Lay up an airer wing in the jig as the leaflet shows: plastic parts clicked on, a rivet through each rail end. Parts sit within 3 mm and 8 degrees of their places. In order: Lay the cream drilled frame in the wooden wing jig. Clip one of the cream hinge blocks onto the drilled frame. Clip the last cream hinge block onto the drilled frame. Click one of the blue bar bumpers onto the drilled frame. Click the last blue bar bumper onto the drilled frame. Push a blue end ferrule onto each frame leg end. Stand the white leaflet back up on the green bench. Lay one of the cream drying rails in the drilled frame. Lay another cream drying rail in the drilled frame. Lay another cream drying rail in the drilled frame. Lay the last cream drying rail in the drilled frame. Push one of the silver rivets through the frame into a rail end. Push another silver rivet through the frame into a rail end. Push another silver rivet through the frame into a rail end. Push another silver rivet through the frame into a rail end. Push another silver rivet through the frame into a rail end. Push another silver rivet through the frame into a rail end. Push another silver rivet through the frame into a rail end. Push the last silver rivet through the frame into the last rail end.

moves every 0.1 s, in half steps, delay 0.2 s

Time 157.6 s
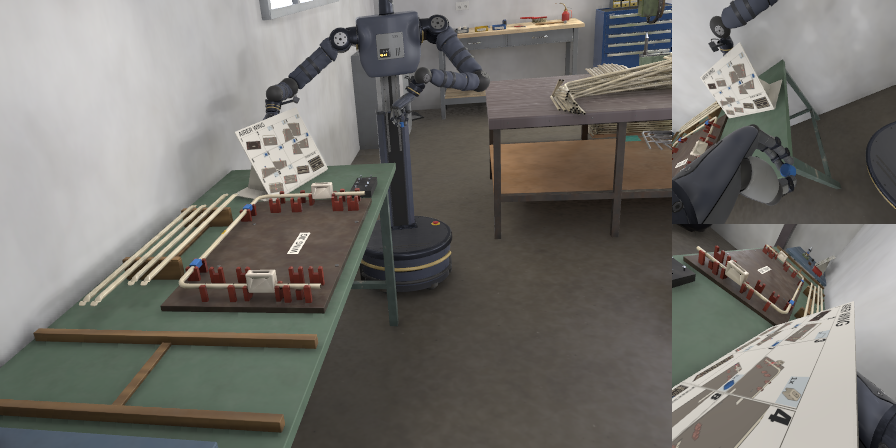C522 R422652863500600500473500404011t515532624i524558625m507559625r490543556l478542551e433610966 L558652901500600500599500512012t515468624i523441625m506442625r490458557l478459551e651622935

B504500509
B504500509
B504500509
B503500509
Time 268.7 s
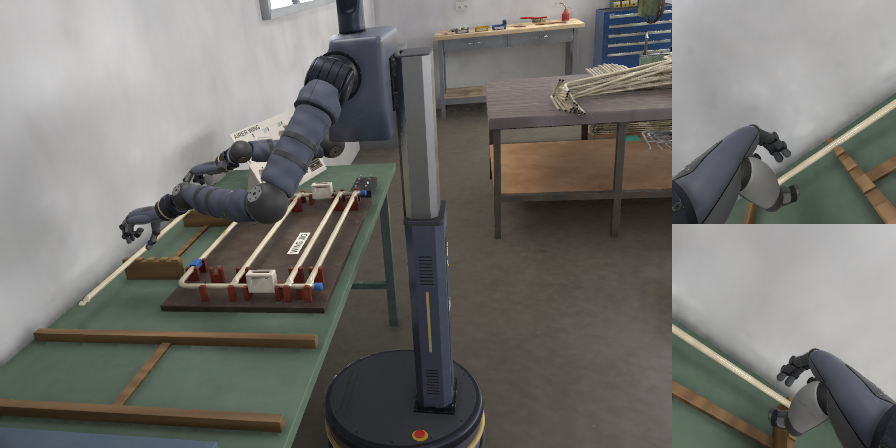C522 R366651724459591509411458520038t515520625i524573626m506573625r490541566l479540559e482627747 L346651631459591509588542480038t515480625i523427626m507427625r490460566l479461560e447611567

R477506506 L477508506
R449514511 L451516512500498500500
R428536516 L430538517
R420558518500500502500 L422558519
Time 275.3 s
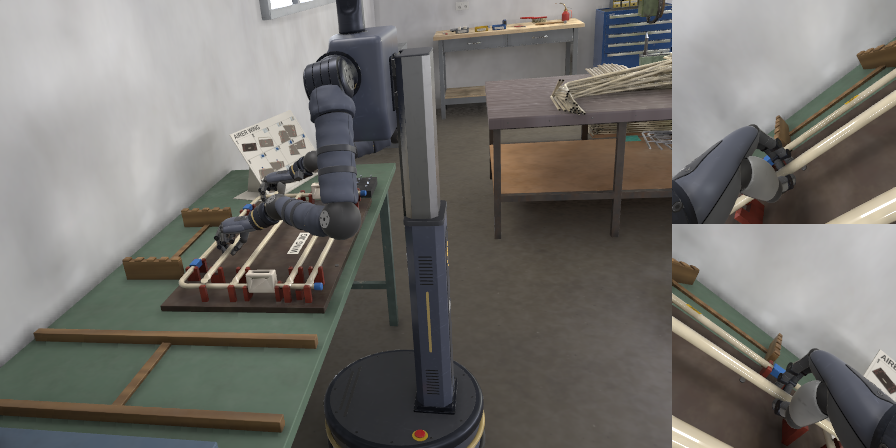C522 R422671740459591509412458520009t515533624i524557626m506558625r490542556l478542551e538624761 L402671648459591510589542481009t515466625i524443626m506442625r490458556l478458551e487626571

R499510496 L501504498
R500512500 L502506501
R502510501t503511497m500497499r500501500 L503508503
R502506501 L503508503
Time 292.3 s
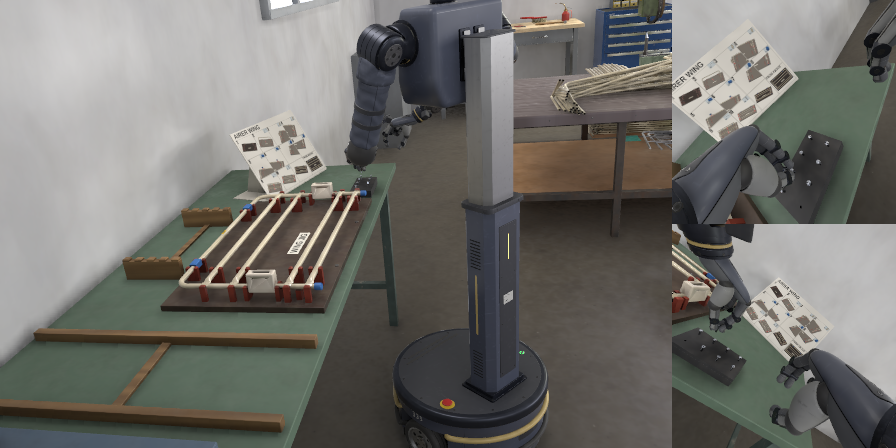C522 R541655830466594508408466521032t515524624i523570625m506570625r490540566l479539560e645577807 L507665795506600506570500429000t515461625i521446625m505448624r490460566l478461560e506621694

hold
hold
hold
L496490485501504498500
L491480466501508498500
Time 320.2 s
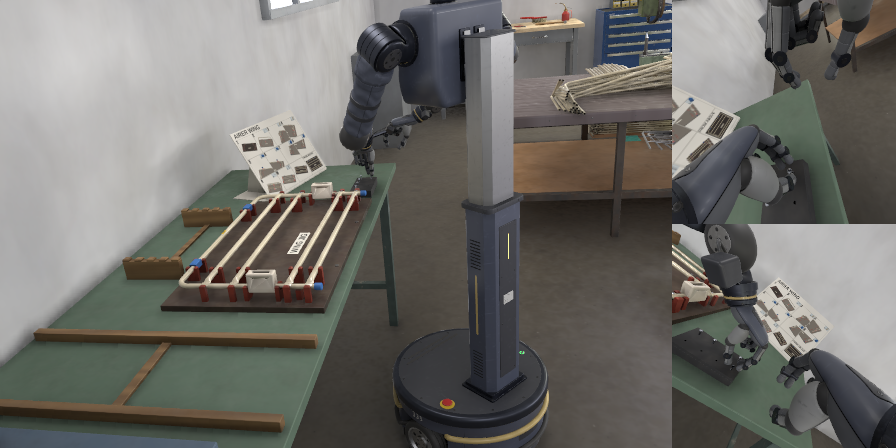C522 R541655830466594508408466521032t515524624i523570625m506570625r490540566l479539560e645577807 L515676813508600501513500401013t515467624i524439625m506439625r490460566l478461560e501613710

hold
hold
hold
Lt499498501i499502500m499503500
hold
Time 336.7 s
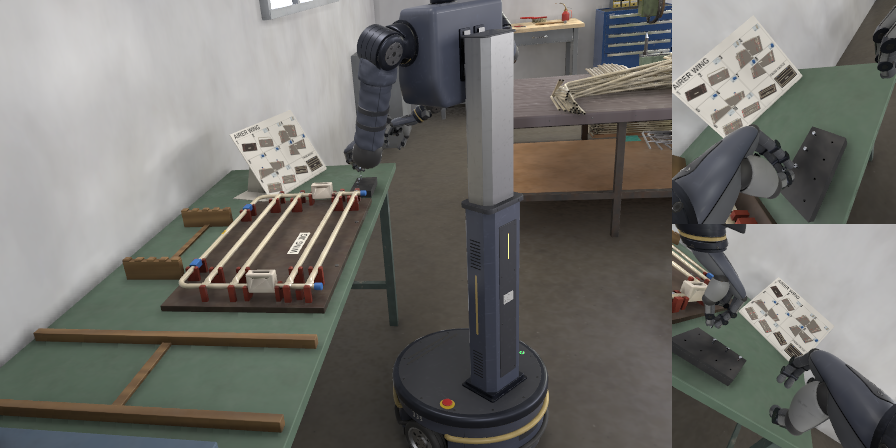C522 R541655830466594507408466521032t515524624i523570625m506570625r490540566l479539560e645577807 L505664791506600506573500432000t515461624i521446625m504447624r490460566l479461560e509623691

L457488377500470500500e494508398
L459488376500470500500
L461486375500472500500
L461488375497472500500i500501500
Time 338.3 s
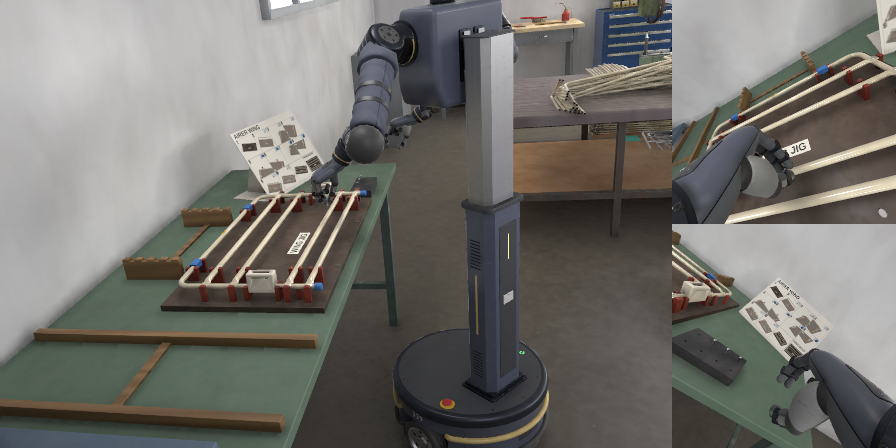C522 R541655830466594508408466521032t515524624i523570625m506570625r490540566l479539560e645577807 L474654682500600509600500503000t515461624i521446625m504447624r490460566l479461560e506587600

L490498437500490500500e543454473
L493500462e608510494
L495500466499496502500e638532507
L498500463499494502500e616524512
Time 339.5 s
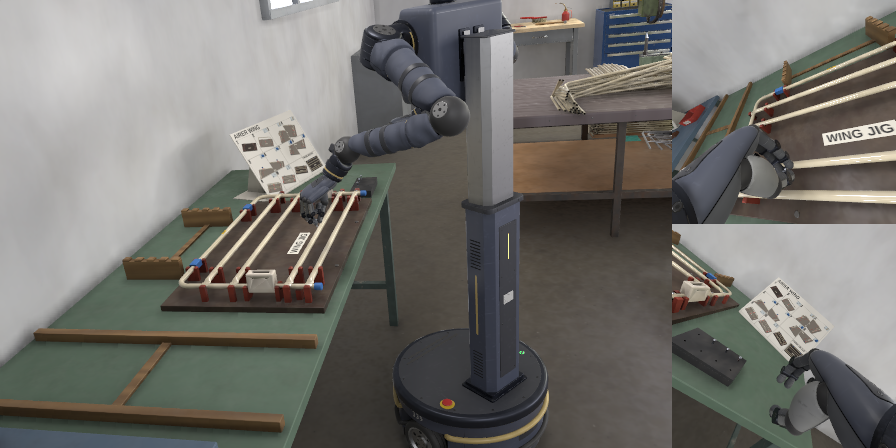C522 R541655830466594508408466521032t515524624i523570625m506570625r490540566l479539560e645577807 L468653641499600509598500521000t515461624i521446625m504447624r490460566l479461560e557581602

L486502369499488502500e517498510
L488502370500488500500e504498501
L489502372500488500500e492502497
L491508380499488502500e487516500
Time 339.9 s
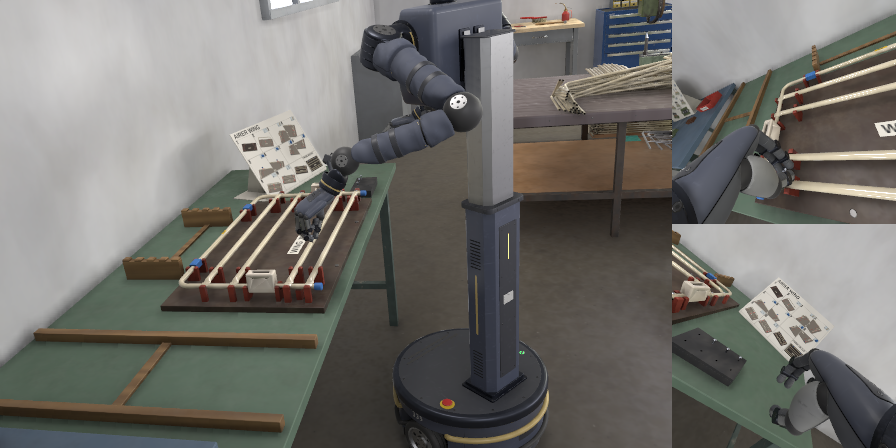C522 R541655830467594508408466521032t515524624i523570625m506570625r490540566l479539560e645577807 L465654613498600509596500529000t515461624i521446625m504447624r490460566l479461560e566580607

L490518400499490502500e483534510
L493536437e483548520
L496546472e486550525
L500540493
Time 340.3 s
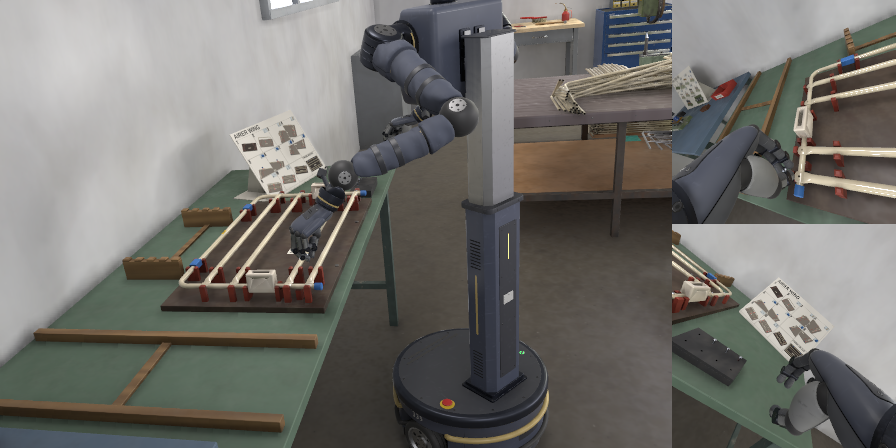C522 R541655830466594508408466521032t515524624i523570625m506570625r490540566l479539560e645577807 L463656590496600509593500536000t515461624i521446625m504447624r490460566l479461560e563583607

L501524498
L502510501
hold
hold
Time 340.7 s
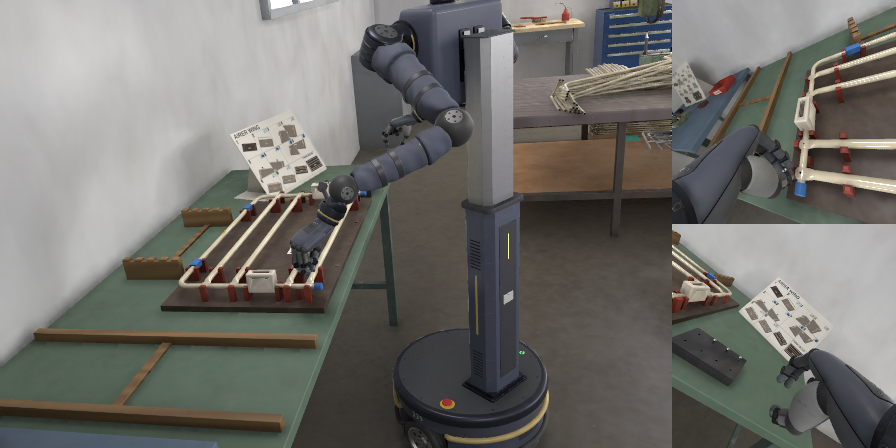C522 R541655830466594508408466521032t515524624i523570625m506570625r490540566l479539560e645577807 L463663587497600508593500536000t515461624i521446625m504447624r490460566l479461560e561590610

L499502502
L494508508
L490512513
L493514510
L498514503
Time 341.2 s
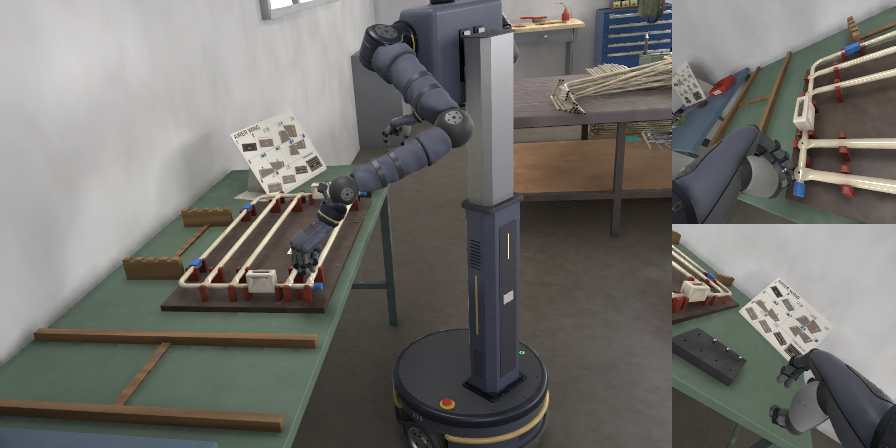C522 R541655830466594508408466521032t515524624i523570625m506570625r490540566l479539560e645577807 L463664588497600508593500536000t515461624i521446625m504447624r490460566l479461560e561591610

L500514500
L500512500
L500510500
L500510500
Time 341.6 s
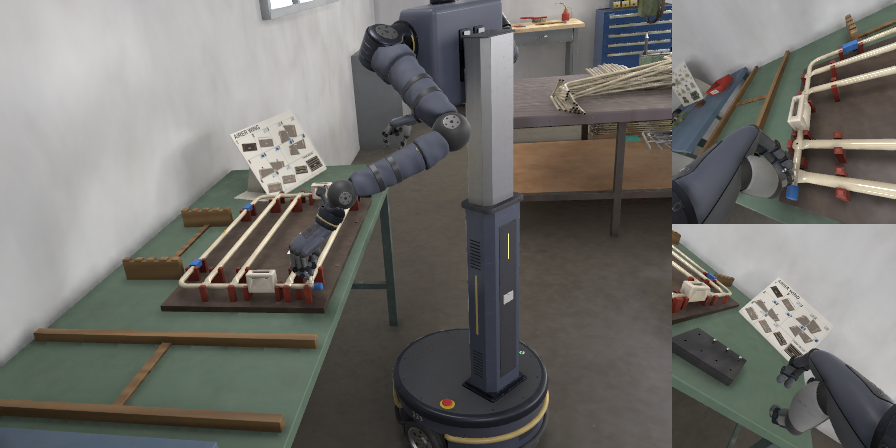C522 R541655830467594508408466521032t515524624i523570625m506570625r490540566l479539560e645577807 L462667589497600508593500536000t515461624i521446625m504447624r490460566l479461560e559593611

L500508500
L500506500
L500504500
hold
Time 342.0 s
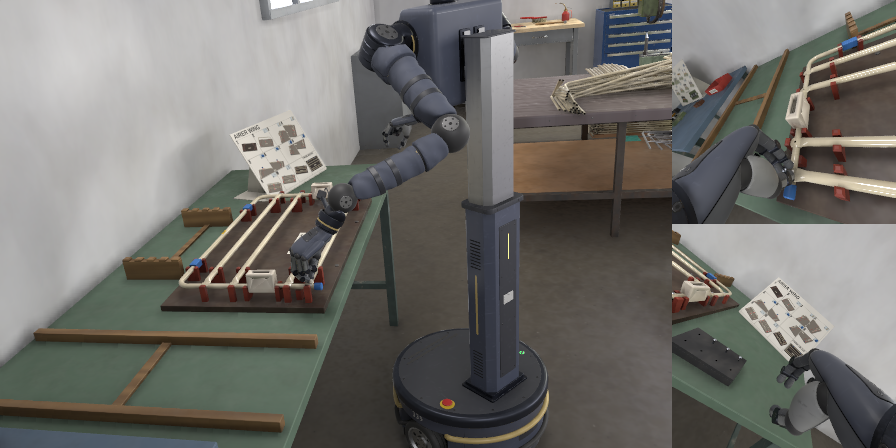C522 R541655830467594508408466521032t515524624i523570625m506570625r490540566l479539560e645577807 L462669590497600508593500536000t515461624i521446625m504447624r490460566l479461560e559594612

hold
hold
L501504498
L501506498
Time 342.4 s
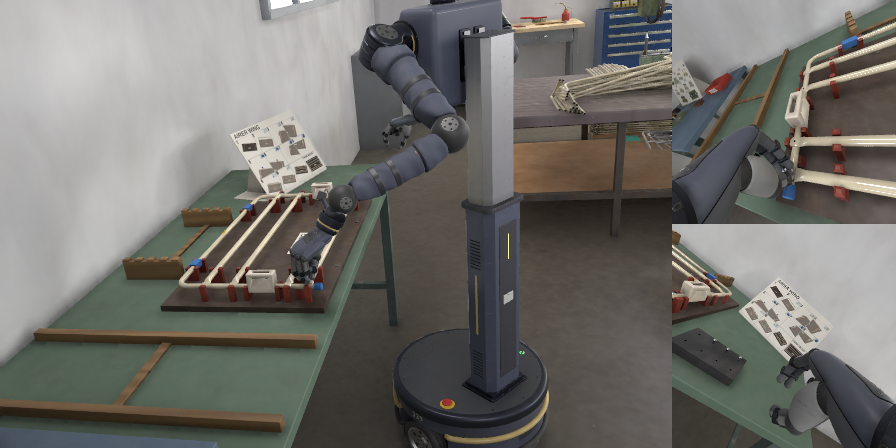C522 R541655830466594508408466521032t515524624i523570625m506570625r490540566l479539560e645577807 L462670589497600508593500536000t515461624i521446625m504447624r490460566l479461560e559594612

hold
L500502500i500499500
hold
hold
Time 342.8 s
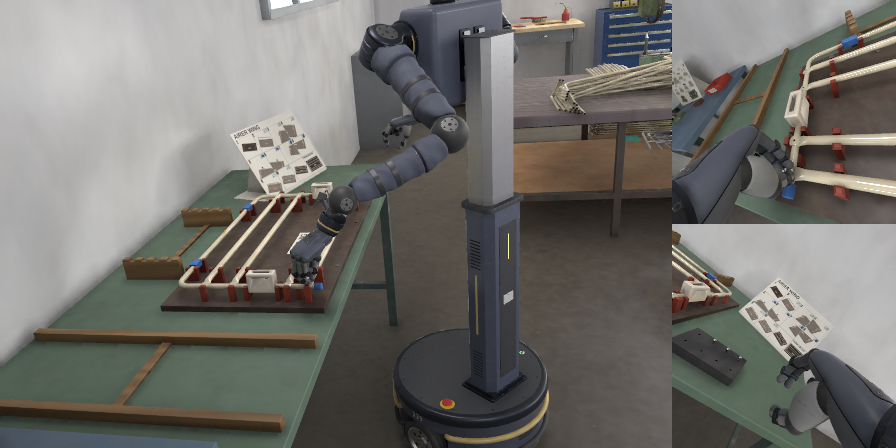C522 R541655830466594508408466521032t515524624i523570625m506570625r490540566l479539560e645577807 L462671589496600508593500536000t515461624i521446625m504447624r490460566l479461560e558594612

hold
hold
Li500501500
L503500500
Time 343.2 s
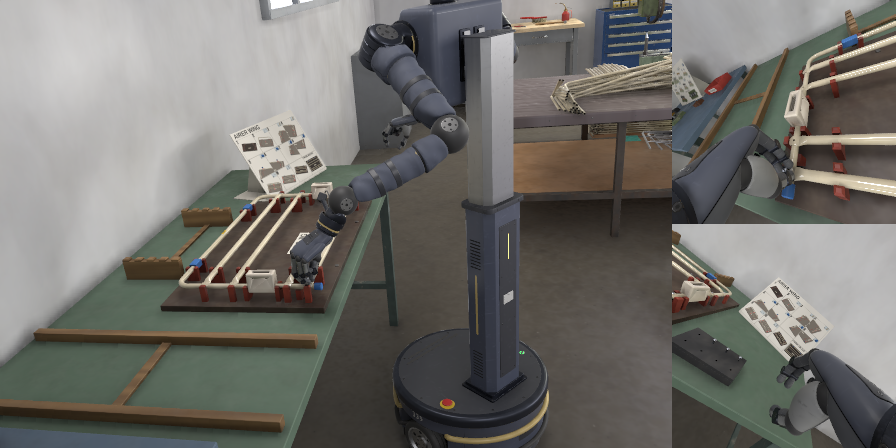C522 R541655830466594508408466521032t515524624i523570625m506570625r490540566l479539560e645577807 L462671589496600508593500536000t515461624i521445625m504447624r490460566l479461560e558594612

hold
hold
hold
Lt500503500i501498500m501498500
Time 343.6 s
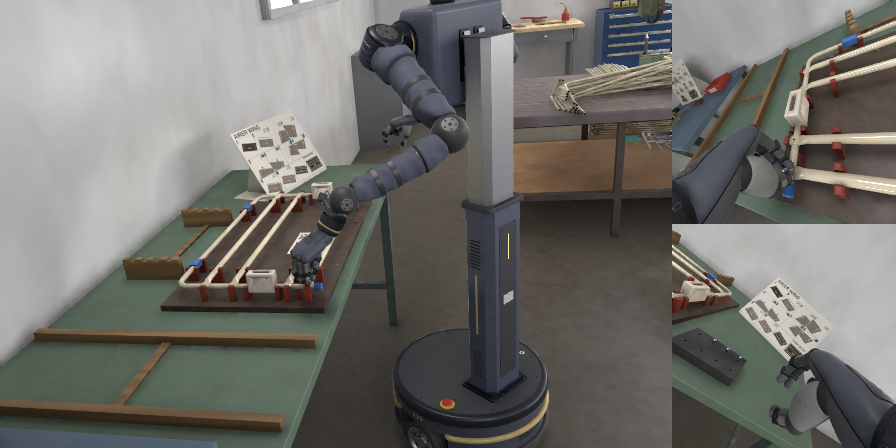C522 R541655830466594508408466521032t515524624i523570625m506570625r490540566l479539560e645577807 L462671589496600508593500536000t515461624i521446625m504447624r490460566l479461560e559594612

L500498500t500508500i503491500m502490501
L500496500
L500494500
hold
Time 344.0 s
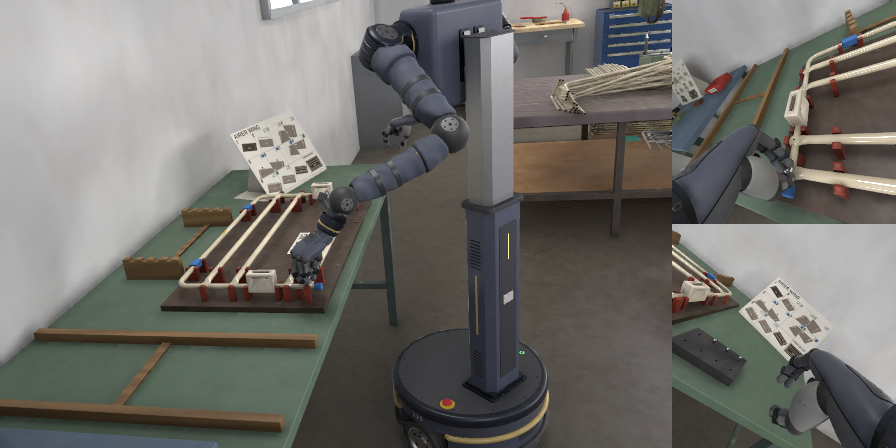C522 R541655830467594508408466521032t515524624i523570625m506570625r490540566l479539560e645577807 L462671589497600508593500536009t515466624i523441625m505442624r490460566l479461560e559594612

hold
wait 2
L500494500t500498500
L500482500t501490498i499504499m500504499r500499498l500500498
L499458502t500497500i500501500m500501500r500500499l501500500
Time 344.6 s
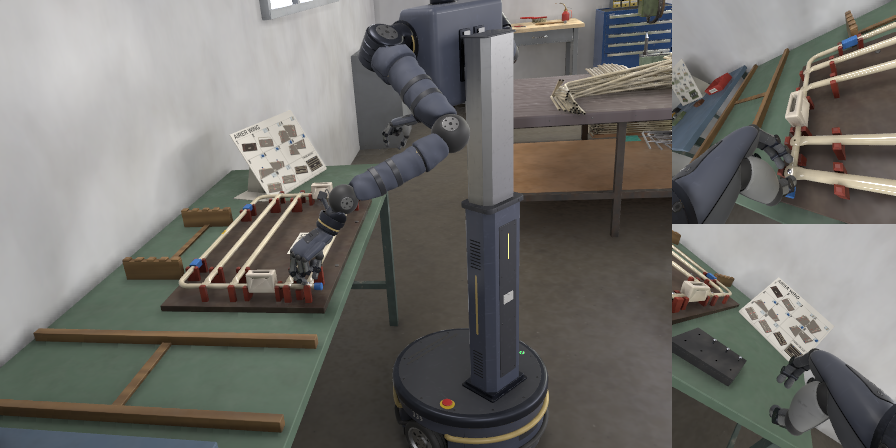C522 R541655830467594508408466521032t515524624i523570625m506570625r490540566l479539560e645577807 L462670589497600508593500536016t515469624i524437625m506438625r490460566l479461560e559594612

L500440510t501490497i499505499m500505498r500500498l500500498
L498446549500510500500t500501500i500499500m501500500r500500501l500500501
L497464590500520500500t500494498i500502499m500503499r500500499l500500499
L493482618500526500500t499504501i500498500m500498501r500500501l500500501
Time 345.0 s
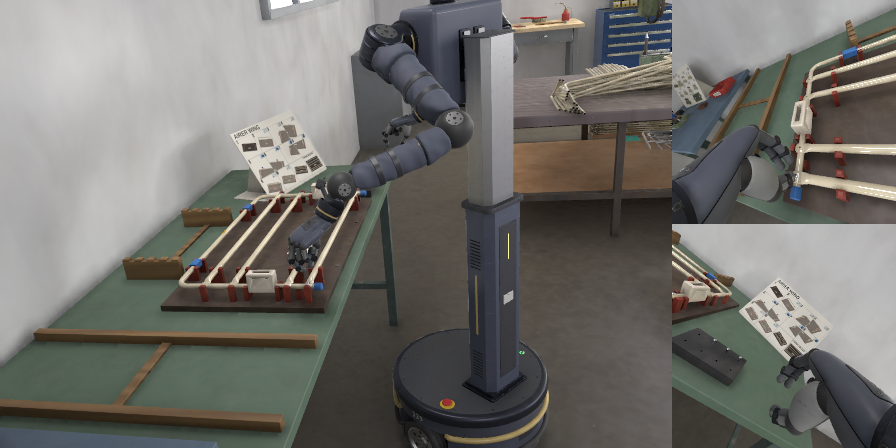C522 R541655830467594508408466521032t515524624i523570625m506570625r490540566l479539560e645577807 L462660591497600508593500536005t516461623i523441624m506441624r490460565l479461558e561591611

L493492628501528498500t500498500i500502500m500501500r500500499l500500499e505512514
L494498631501528498500t501494498i499503499m500503499r500500497l501500497e497514510
L497500630500528500500t501494498i500504499m500503499l501499497e491514506
L497500630500528500500t499508502i501498501m500498501r500500502l500500502
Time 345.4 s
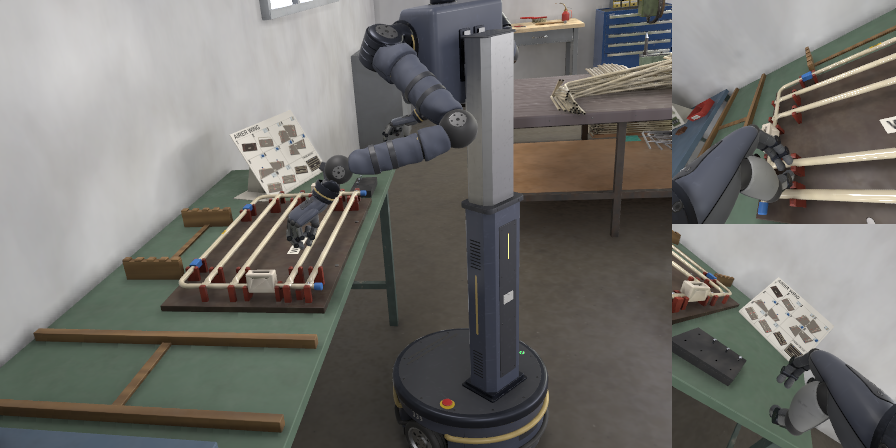C522 R541655830467594508408466521032t515524624i523570625m506570625r490540566l479539560e645577807 L461657616499600508598500517004t515460623i523441624m506441624r490460565l478461558e564592614

L494498631503528500500t499511503m500496502r500500502l500500502
L494498631503528500500r500500502
L497498630500530500500r500500501l500500501
L498498632500530500500e460538517
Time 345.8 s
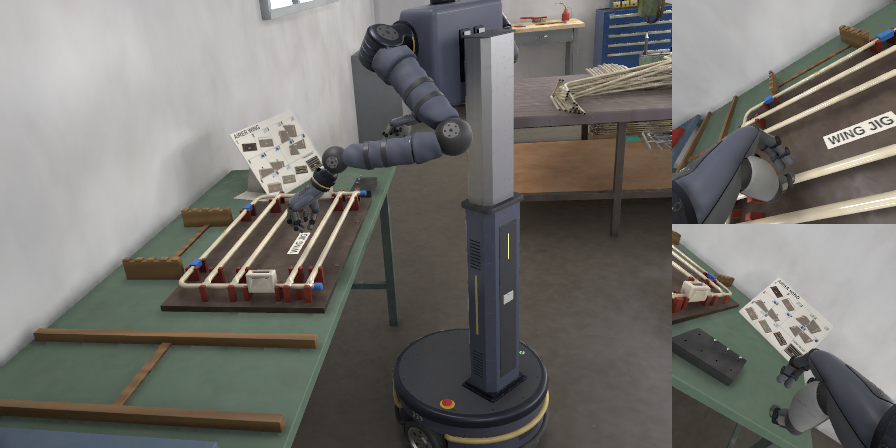C522 R541655830466594508408466521032t515524624i523570625m506570625r490540566l479539560e645577807 L460657644500600509600500497010t515465624i524440625m506440625r490460565l479461558e561597617

L499498630500530500500e437522490
L502500630500530500500e410508467
L508500629501530498500e401512475
L512500630501530498500e414530508
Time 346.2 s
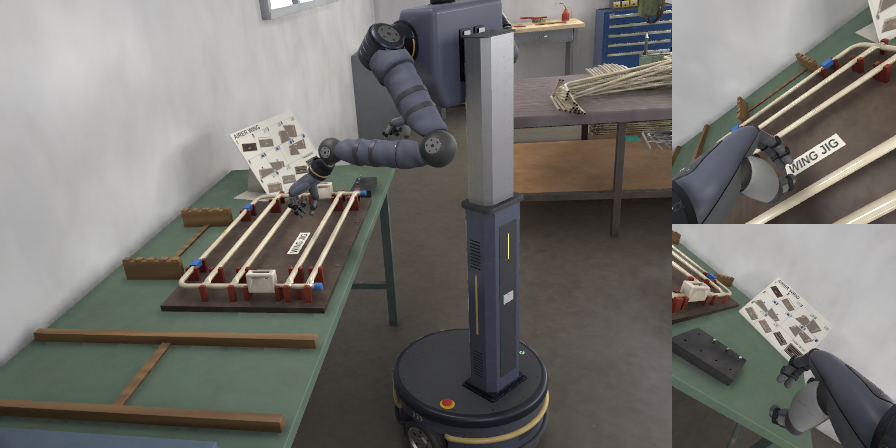C522 R541655830466594508408466521032t515524624i523570625m506570625r490540566l479539560e645577807 L460656672502600508597500475012t515467624i524440625m506440625r490460566l478461559e552605619

L515500629501532498500e420540530
L519502630501532498500e426544544
L523502628502532501500
L527502626502532501500
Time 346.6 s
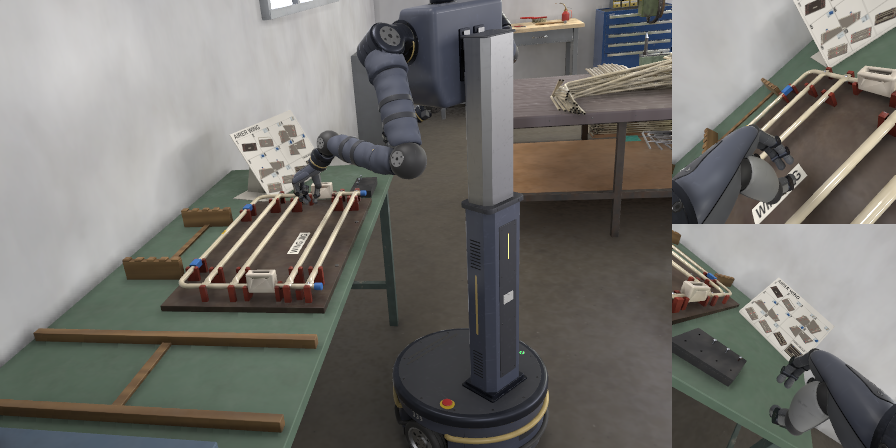C522 R541655830467594508408466521032t515524624i523570625m506570625r490540566l479539560e645577807 L463657700504600507589500454012t515467624i524440625m506440625r490460566l478461559e533611620

L532502627501534498500
L536502625501534498500
L540504623501536498500
L548504622501536498500
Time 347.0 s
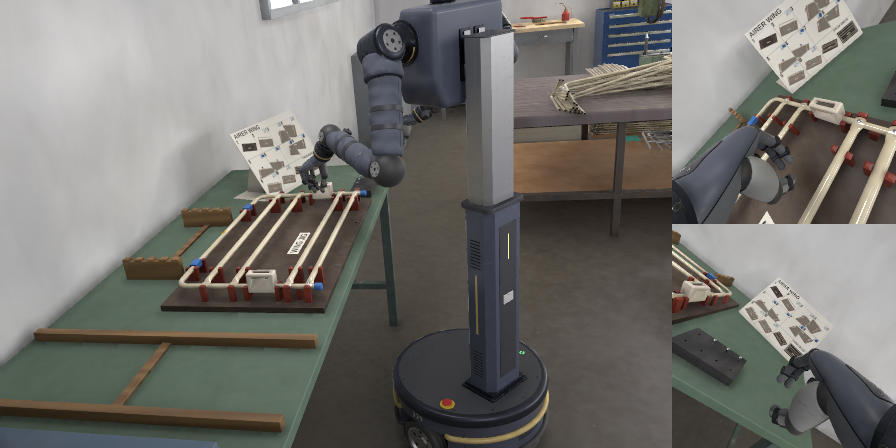C522 R541655830467594508408466521032t515524624i523570625m506570625r490540566l479539560e645577807 L469657727506600506575500434012t515467624i524440625m506440625r490460566l478461559e520620634

L552504620502536501500
L556506618502536501500
L557506616501536498500
L559506617501536498500e452498589
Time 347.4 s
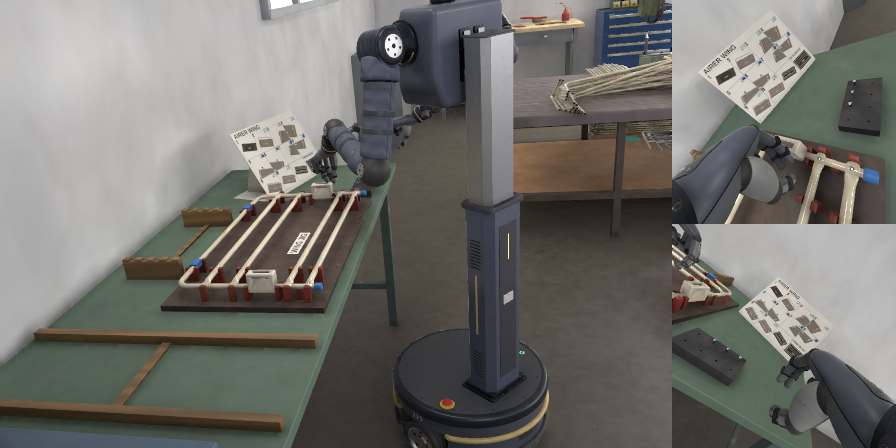C522 R541655830467594508408466521032t515524624i523570625m506570625r490540566l479539560e645577807 L479658753507600504555500416012t515467624i524440625m506440625r490460566l478461559e512625653

L559506617503536500500e438486589
L557508613501534498500e436476592
L558514609501534498500e433466595
L545536587501526498500e451468578
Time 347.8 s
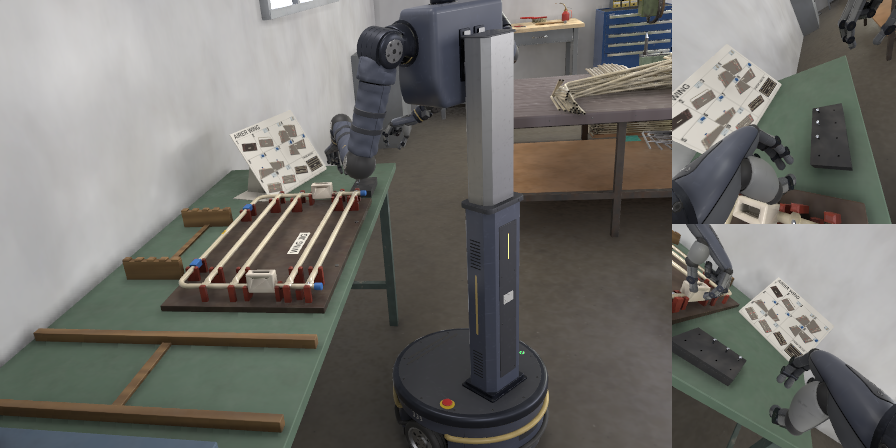C522 R541655830467594508408466521032t515524624i523570625m506570625r490540566l479539560e645577807 L493660781508600502528499404012t515467624i524440625m506440625r490460566l478461559e499623678

L528556559501518498500e485482554
L515554529e507496528
L507538508
L501520498503500500500
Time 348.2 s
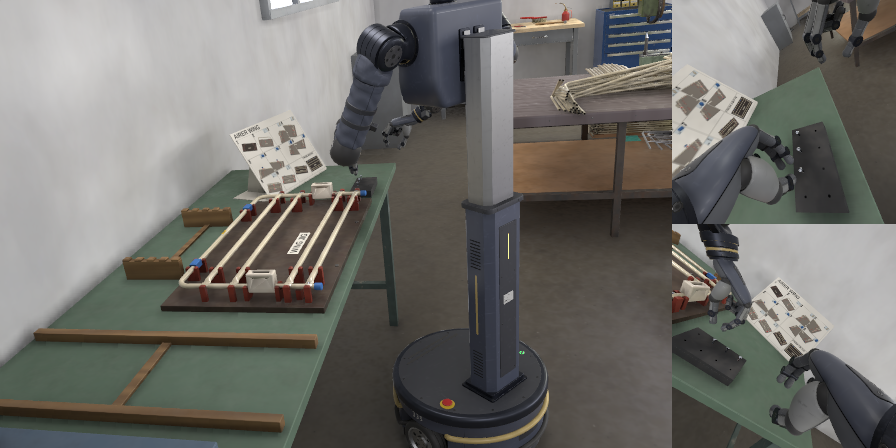C522 R541656830467594508408466521032t515524624i523570625m506570625r490540566l479539560e645577807 L500668795508600500513499401012t515467624i524440625m506440625r490460566l478461559e493619690

hold
hold
L500500500
hold
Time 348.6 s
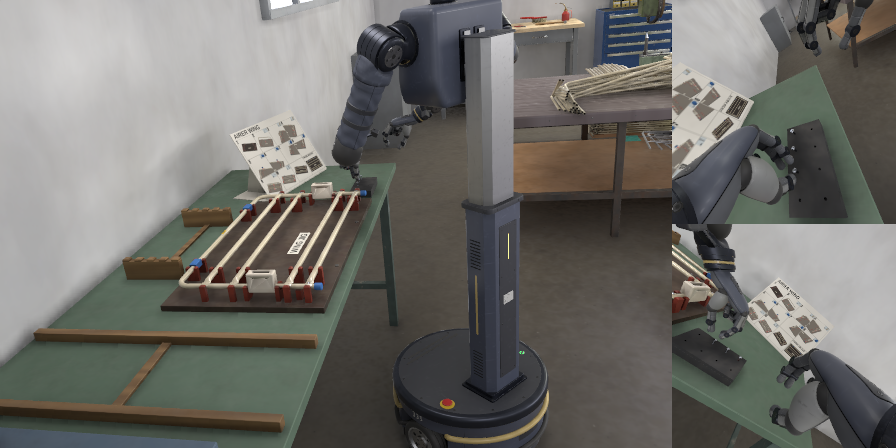C522 R541655830466594508408466521032t515524624i523570625m506570625r490540566l479539560e645577807 L500672795508600501513500401012t515467624i524440625m506440625r490460566l478461559e495619691

L503508502
L505518504
L505524504
L503526502
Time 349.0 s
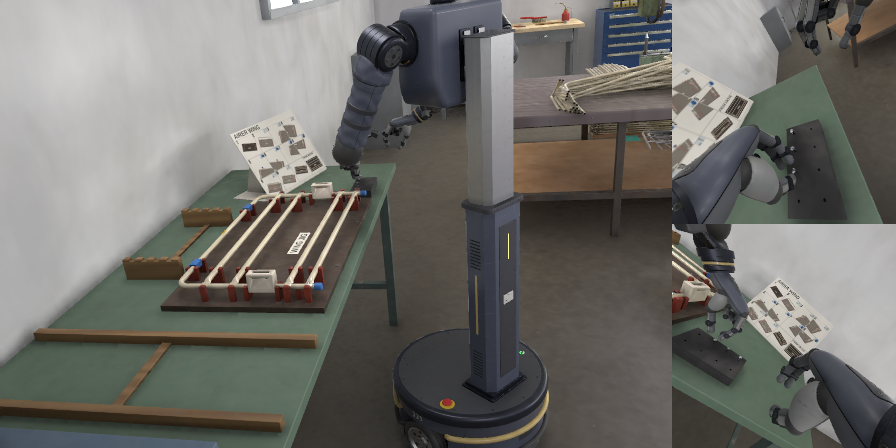C522 R541655830466594508408466521032t515524624i523570625m506570625r490540566l479539560e645577807 L501673795508600501513500401012t515467624i524440625m506440625r490460566l478461559e495619691

L502524501
L500516500
L500508500
hold
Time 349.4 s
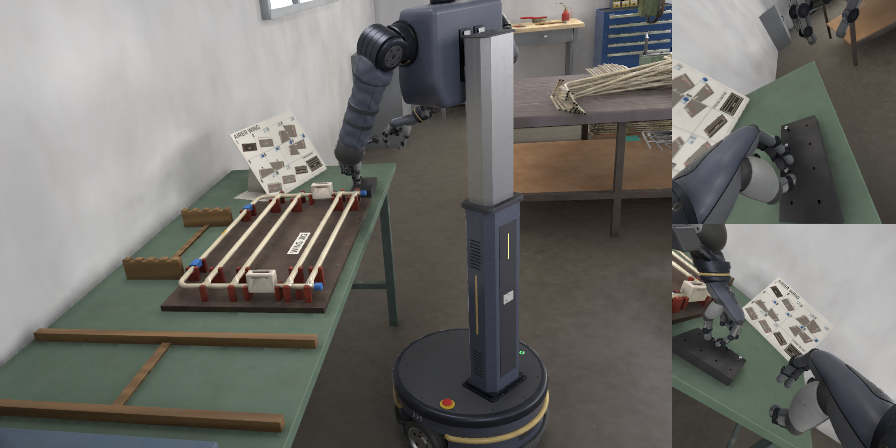C522 R541655830466594508408466521032t515524624i523570625m506570625r490540566l479539560e645577807 L501678796508600501513500401012t515467624i524440625m506440625r490460566l478461559e497619692

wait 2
Lt500498501i499502500m499503500
hold
Lt500497501i499502500m499503500
Lt500495500i499502500m499504499
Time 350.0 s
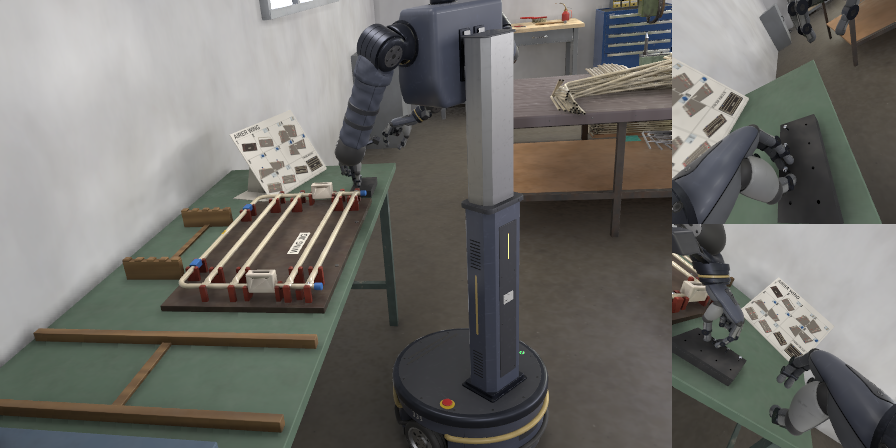C522 R541655830466594508408466521032t515524624i523570625m506570625r490540566l479539560e645577807 L501679796508600501513500401010t515466625i523441625m506441625r490460566l478461559e497619692

Lt500496499i499502500m499504499
Li499502500m499504499
Li499502500m500503499
Li499502500
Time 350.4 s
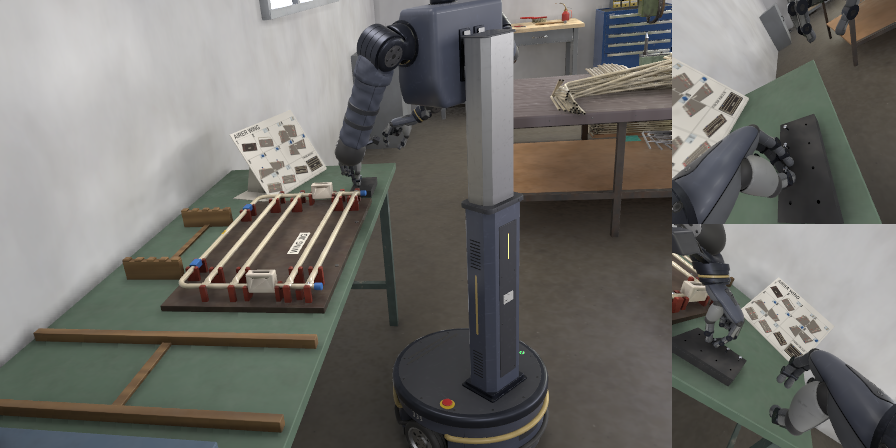C522 R541655830466594508408466521032t515524624i523570625m506570625r490540566l479539560e645577807 L501679796508600501513500401003t515462625i522443625m504445625r490460566l478461559e497619692

Li499502500
hold
hold
L500496500
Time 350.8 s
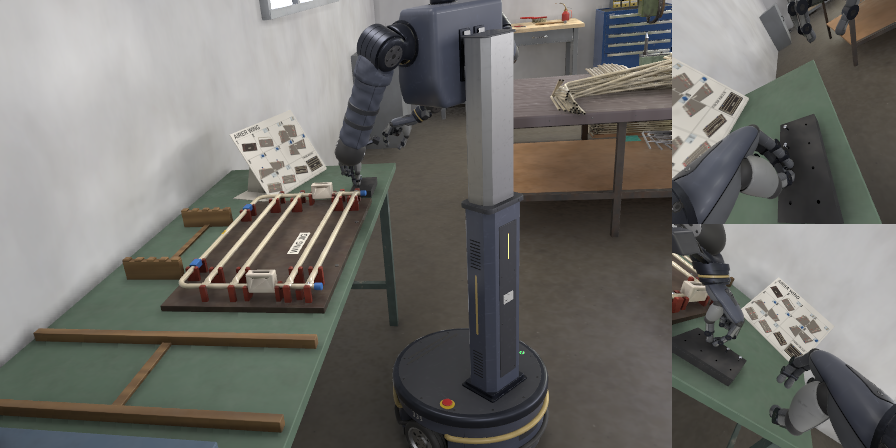C522 R541655830466594508408466521032t515524624i523570625m506570625r490540566l479539560e645577807 L501679796508600501513500401000t515461624i521445625m504448624r490460566l478461559e497619692

L500490500
L500482500
L501472498500498500500
L506456499500484500500
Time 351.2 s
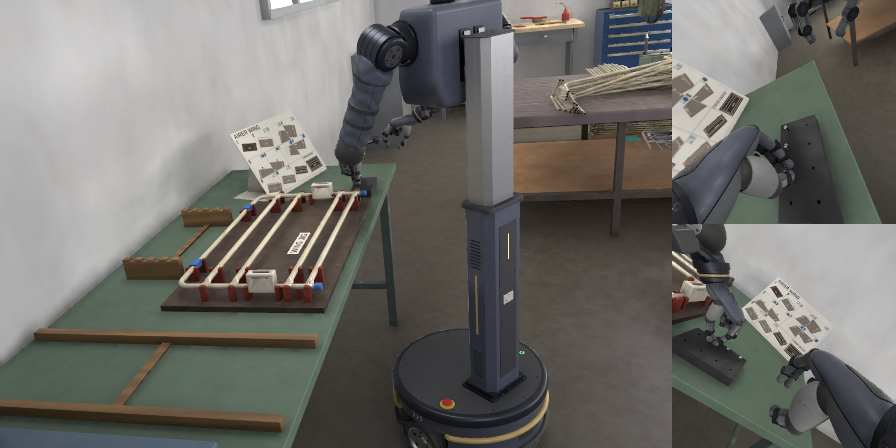C522 R541655830466594508408466521032t515524624i523570625m506570625r490540566l479539560e645577807 L501678796508600501513500401000t515461624i521446625m504448624r490460566l478461559e497619692

L510446497500468500500
L515454496500454500500e527510498
L518472496500444500500e538510503
L520484497500442500500e548510509
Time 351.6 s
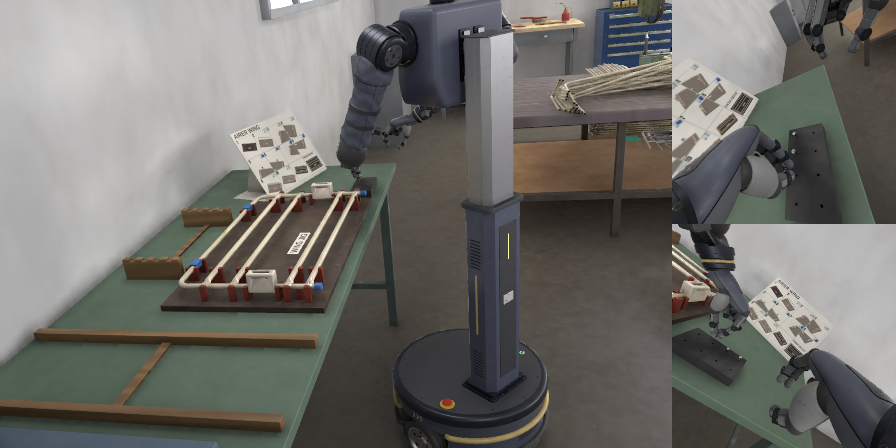C522 R541655830467594508408466521032t515524624i523570625m506570625r490540566l479539560e645577807 L502670796508600502524500403000t515461624i521446625m504448624r490460566l478461559e499621691

L520488497500446500500e541506516
L514492498500458500500e526502515
L508496499500474500500
L504498498500488500500
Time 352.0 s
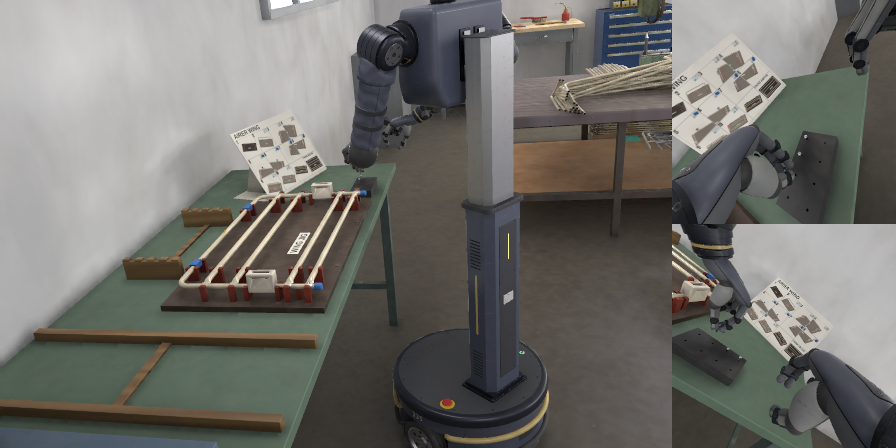C522 R541655830466594508408466521032t515524624i523570625m506570625r490540566l479539560e645577807 L506665795507600506561500420000t515461624i521446625m504448624r490460566l478461559e507622692

hold
hold
hold
L496498485500496500500
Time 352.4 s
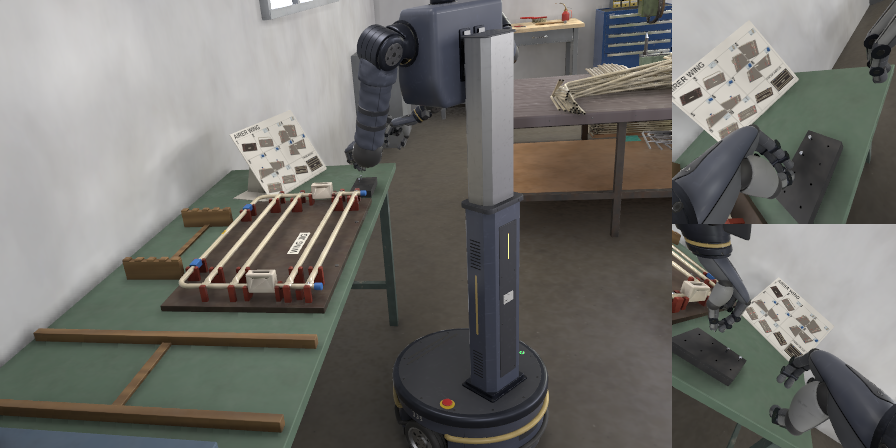C522 R541655830466594508408466521032t515524624i523570625m506570625r490540566l479539560e645577807 L507664795506600507570500429000t515461624i521446625m504448624r490460566l478461559e510623693

L489496462500492500500e491506468
L478492426500486500500e467508440
L471490395498482499500e466510416
L468488380498478499500e492512398
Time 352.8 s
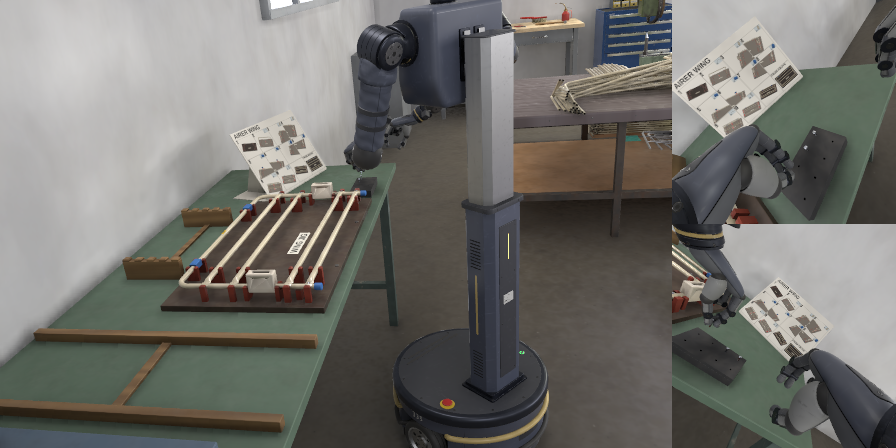C522 R541655830466594507408466521032t515524624i523570625m506570625r490540566l479539560e645577807 L505664789506600507573500432000t515461624i521446625m504448624r490460566l478461559e509623690

L466486376500476500500e506508392
L465488373499476502500
L465488373497476500500
L464488372498476499500
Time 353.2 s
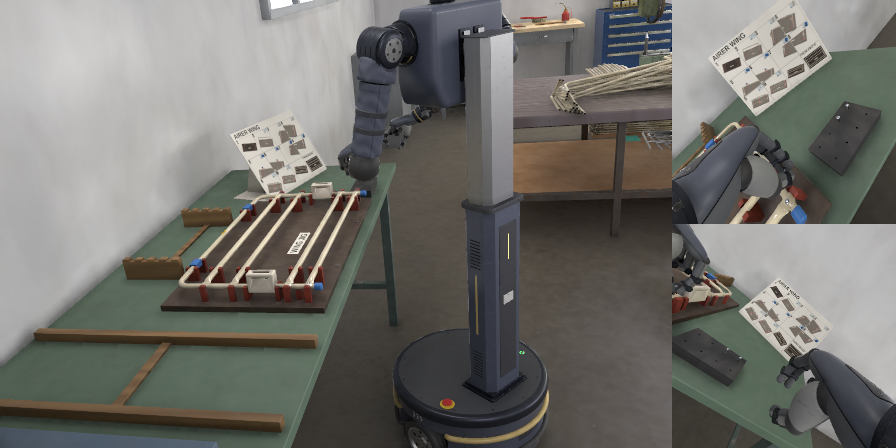C522 R541655830466594508408466521032t515524624i523570625m506570625r490540566l479539560e645577807 L498661764505600508583500444000t515461624i521446625m504448624r490460566l478461559e506625670

L464490372500476500500
L464490372499476502500e493462387
L465490373497476500500e490452390
L465490373498476499500e493442390
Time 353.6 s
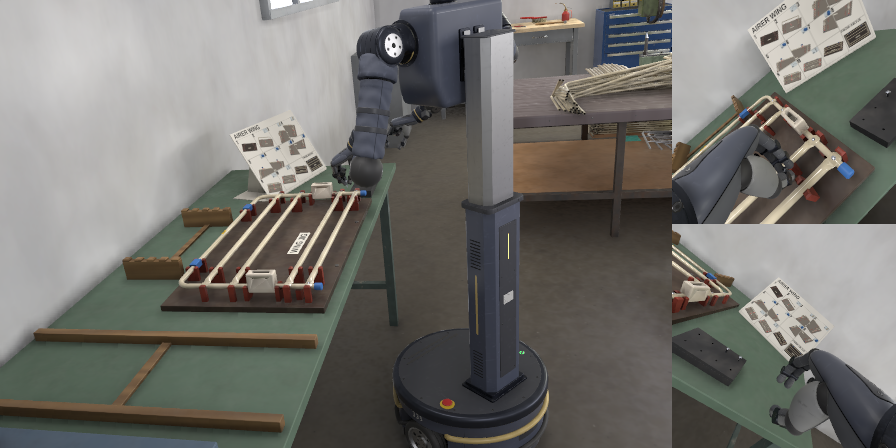C522 R541655830466594507408466521032t515524624i523570625m506570625r490540566l479539560e645577807 L491659737504600509591500460000t515461624i521446625m504448624r490460566l478461559e506622645

L465490373500476500500e498430390
L464492375499476502500e497420395
L464492375499476502500
L465492373500476500500
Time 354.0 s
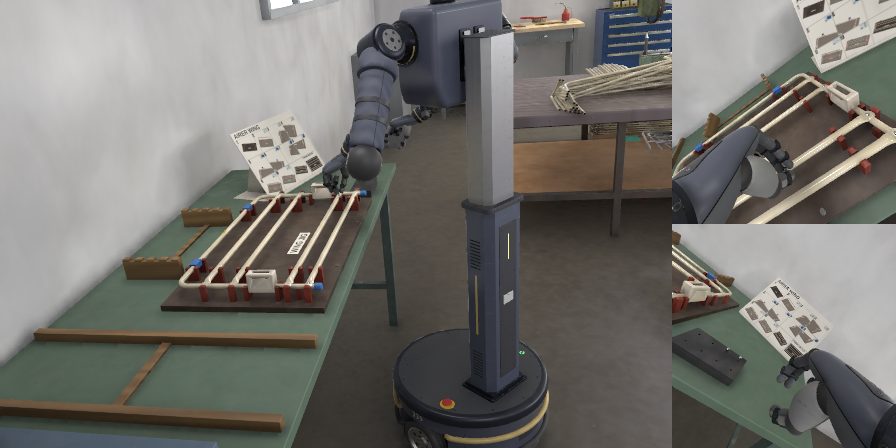C522 R541655830466594507408466521032t515524624i523570625m506570625r490540566l479539560e645577807 L482656707502600509598500479000t515461624i521446625m504448624r490460566l478461559e504605616

L465492373498476499500
L464494375497476500500e510390430
L467496382499476502500e533402443
L476498409499482502500e603460463
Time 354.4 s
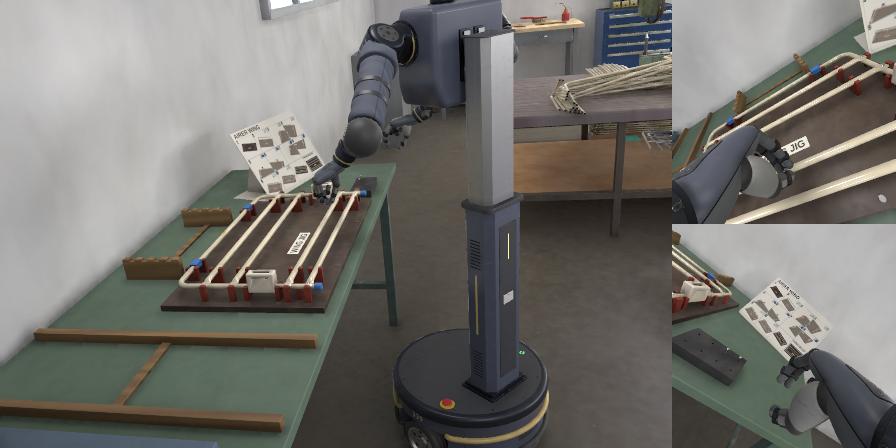C522 R541655830466594508408466521032t515524624i523570625m506570625r490540566l479539560e645577807 L476654683501600509600499494000t515461624i521446625m504448624r490460566l478461559e505588601

L486498439499488502500e640508488
L489498454499492502500e631524506
L490498457499492502500e608520516
L489500459500492500500e590518520
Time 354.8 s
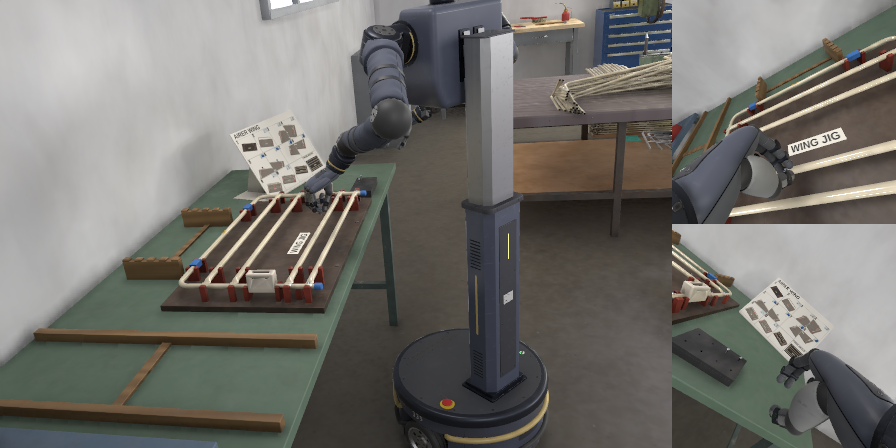C522 R541655829466594508408466521032t515524624i523570625m506570625r490540566l479539560e645577807 L471654666500600509600500505000t515461624i521446625m504448624r490460566l478461559e522577593

L485500454500490500500e579514522
L478500423500486500500e587510528
L470500390499480502500e586508532
L469500376499476502500e563504525
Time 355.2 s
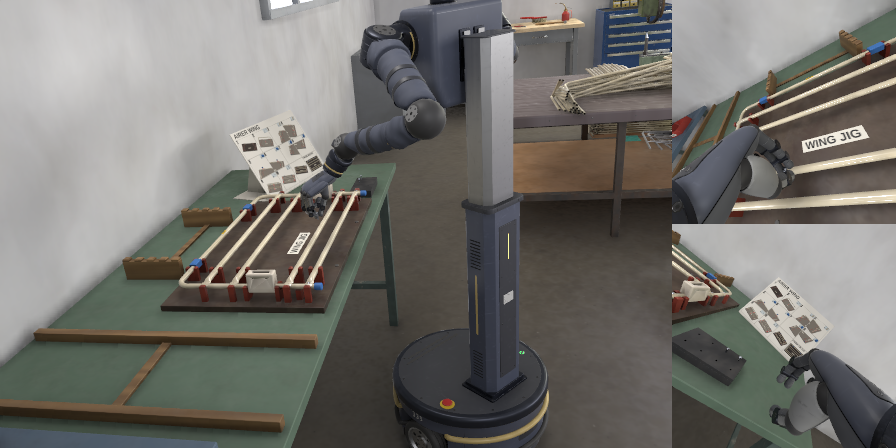C522 R541655830467594508408466521032t515524624i523570625m506570625r490540566l479539560e645577807 L468654656499600509599499512000t515461624i521446625m504448624r490460566l478461559e542580596

L467500375500476500500e535502517
L463500374500476500500e517500508
L463500374499476502500e502500501
L464502375499476502500e493506500
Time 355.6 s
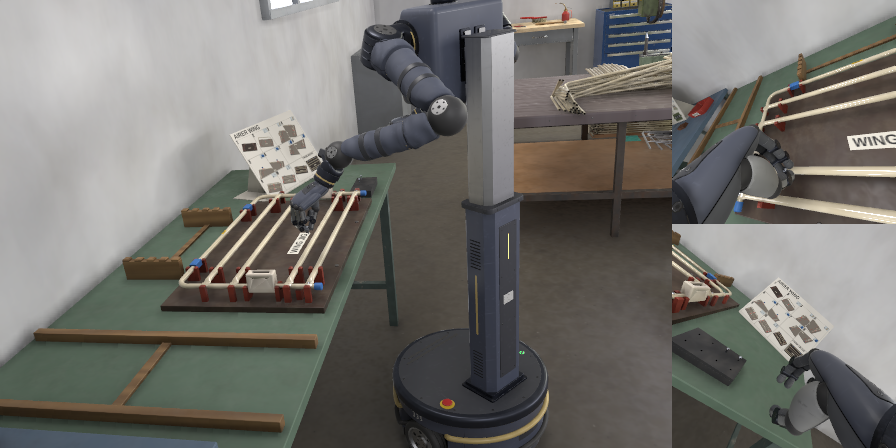C522 R541655830466594508408466521032t515524624i523570625m506570625r490540566l479539560e645577807 L461654630498600509596499529000t515461624i521446625m504448624r490460566l478461559e555580601

L466502376499476502500e492528511
L467508385500476500500e485538514
L473520399498480499500e474526505
L481534436497488500500
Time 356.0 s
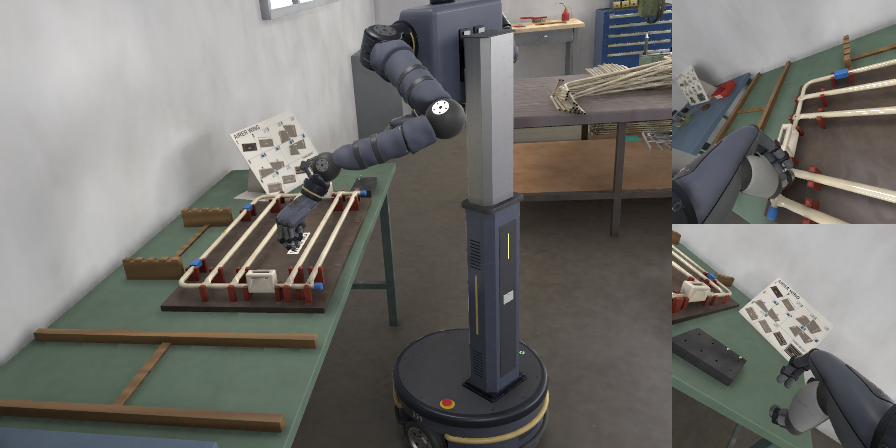C522 R541655830466594508408466521032t515524624i523570625m506570625r490540566l479539560e645577807 L453654603496600508589500545000t515461624i521446625m504448624r490460566l478461559e554582601

L490544470497494500500
L499540492
L500526500
L502512501
